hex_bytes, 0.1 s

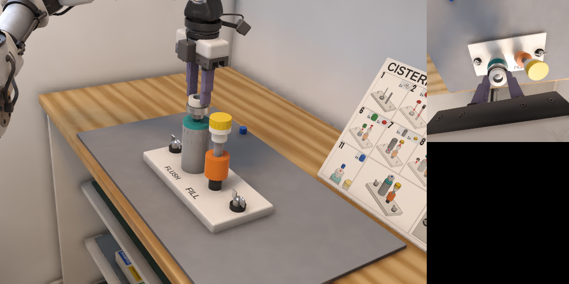R -3 392 936, 0 100 0, 60 0 -80, 35. Base. Camera 595, 3 47 88, 100 -7 0

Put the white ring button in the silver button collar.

7FD7F6828800800800B41800800800
